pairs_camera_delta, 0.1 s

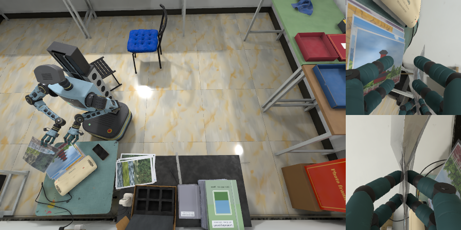R -1079 252 1361, -36 86 -35, -8 34 94, 0, tips 18 -6 132, 19 9 133, -19 8 133, -19 -7 132. L -873 233 1369, -38 92 3, -20 -5 -98, 25, tips 19 21 131, 19 -20 131, -19 -20 131, -19 20 131. Base. Camera 1462, -2 -43 -90

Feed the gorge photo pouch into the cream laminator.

R: position x=-3 y=-1 z=-1 rotation rx=-0.5 ry=+1.5 rz=+4.8 thumb thumb_x=+0 thumb_y=+28 thumb_z=-19 index index_x=+0 index_y=-41 index_z=-31 middle middle_x=+0 middle_y=-39 middle_z=-30 ring ring_x=+0 ring_y=+37 ring_z=-29 | L: position x=+0 y=+0 z=-1 rotation rx=+0.4 ry=-0.3 rz=-0.2 grip=-1 thumb thumb_x=+0 thumb_y=+0 thumb_z=+0 index index_x=+0 index_y=+0 index_z=+0 middle middle_x=+0 middle_y=+0 middle_z=+0 ring ring_x=+0 ring_y=+0 ring_z=+0 | base forward=+0 left=+0 turn_left=+0.0
